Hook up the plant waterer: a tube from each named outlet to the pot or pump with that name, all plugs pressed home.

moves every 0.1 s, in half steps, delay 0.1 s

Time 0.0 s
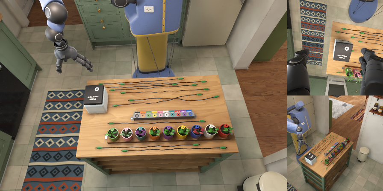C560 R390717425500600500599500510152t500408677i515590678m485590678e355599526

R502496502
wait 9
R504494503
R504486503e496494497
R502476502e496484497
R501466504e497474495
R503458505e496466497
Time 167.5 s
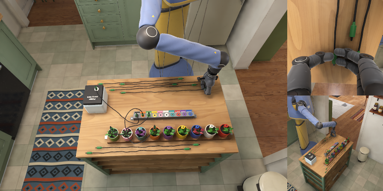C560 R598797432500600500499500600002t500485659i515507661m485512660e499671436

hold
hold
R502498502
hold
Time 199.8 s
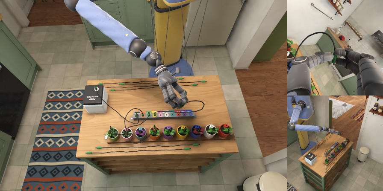C560 R540694346545518413432444453003t500484659i515508661m485512661e411652482

R557588480493530447500e585596427
R534618503499530453500t500517489i500486491m500485491e578604446
R516628518502530460500e572604462
R503628525503528466500e568604473
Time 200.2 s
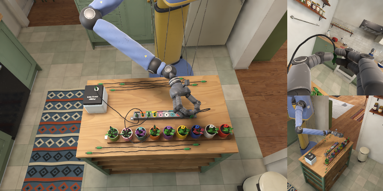C560 R548716344530505405409472470003t500484659i515508661m485512661e427672471

R500630528502526470500t500518488i500485490m500484491e565600483
R498630530502524474500e568602487
R496626528501524476500t500519488i500484490m500483491e572602494
R497612524499524482500e571596498
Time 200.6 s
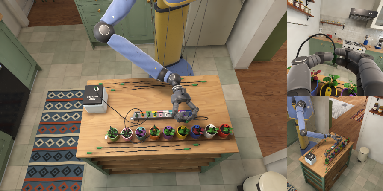C560 R547744349514503401401493486003t500484659i515508661m485512661e441692468

R497594520498522488500t500520487i500483489m500482490e571588500
R500570512497516493500e559568500
R501546508496512497500t500521486i500482488m500481489e546548501
R501522506t500522485m500480488
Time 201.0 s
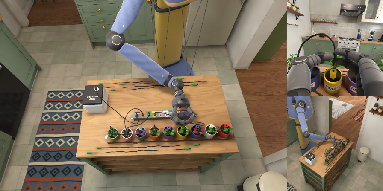C560 R546760351503500400400500497003t500484659i515508661m485512661e452706468

R501508504498504500500t500521486m500481489
Rt500519488i500484490m500483490
hold
hold
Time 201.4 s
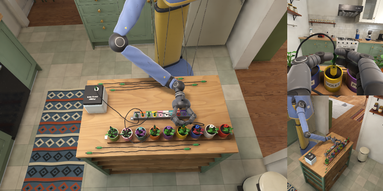C560 R546761351501499400400500499003t500484660i515507662m485512661e454708468

hold
R501496504502500500500
R501500506504500501500
R501504506
R501508506
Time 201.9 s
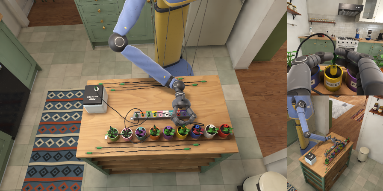C560 R546762351501501400400500499003t500484660i515507662m485512661e454708468

R501508504
R502506502
R502504502
Rt500520487i500483489m500482490
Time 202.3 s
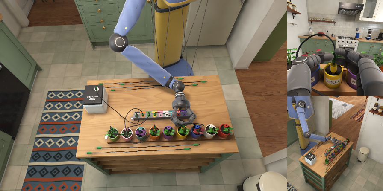C560 R546764351501501400400500499002t500484660i515507662m485512661e454709469

Rt500522485i500481487m500480488
Rt500524483i500480486m500478487
Rt500525482i500479485m500477486
hold
R501502504
R501512504
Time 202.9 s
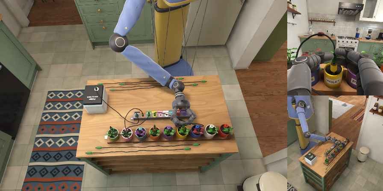C560 R546764351501501400400500499002t500485660i515507662m485512662e454709469

R501524504e506506499
R501526504
R501522504
R501520504
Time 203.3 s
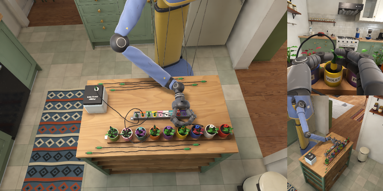C560 R546766351501500400400500499002t500485660i515507662m485512662e456710468

R501518504
R499508504
R499500504
R501498504
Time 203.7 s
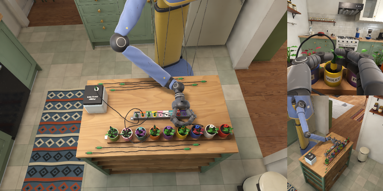C560 R546766351501501400400500499002t500485660i515507662m485512662e455710469

hold
hold
R501494504
hold
hold
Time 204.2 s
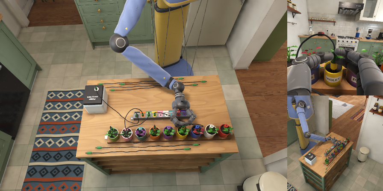C560 R546766351501501400400500499002t500485660i515507662m485512662e455710469

hold
Rt500525481
R501496504t500520485i500484488m500482488
R501498504t500507493i500499494m500496494
Rt500495499i500512498m500508498
Rt500491500i500515499m500510499
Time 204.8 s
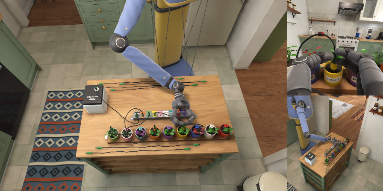C560 R546766352501501400400500499004t500485658i515510660m485513660e455710469

Rt500490500i500515500m500511500
Rt500493500i500508500m500506500
Rt500498500i500502500m500502500
Rt500501500
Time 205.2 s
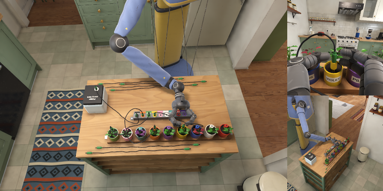C560 R546766352501501400400500499025t500475659i515523660m485523660e455710469

hold
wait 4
R500492528504496501500
R498484554508490503500
R497472576509482509500e429454518
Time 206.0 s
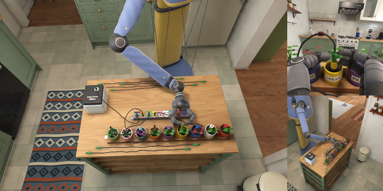C560 R546766355503503400400499497023t500477658i515522660m485522660e450708471

R501464591509476520500e419436519
R510468588507468539500e421428519
R517476577502462557500e425422518
R523486566499460564500e437428515
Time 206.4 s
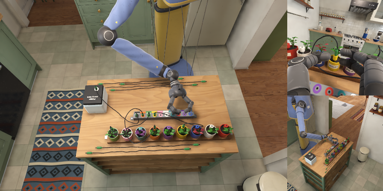C560 R547759373520512403405478478023t500477658i515522660m485522660e433694474

R526492560497458566500e446428513
R526496556495456566500e452430513
R527500554493456564500e458434512
R527504554491454563500e462440513
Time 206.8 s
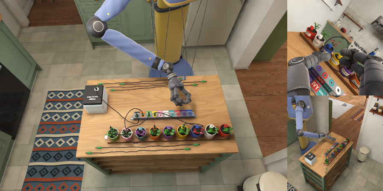C560 R553759386539524411437436455023t500477658i515522660m485522660e424680477

R527504552489452561500e468444510
R527506552487452561500e473446508
R529508551486450559500e479452505
R529510551484448556500e484454502
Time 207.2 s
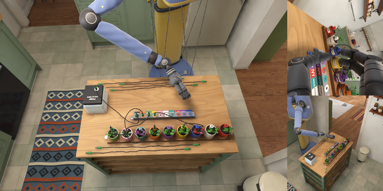C560 R559761398555539426496413451023t500477658i515522660m485522660e419670478

R529510551484446556500
R527510548484446554500
R525514550482444554500
R525514550483442552500
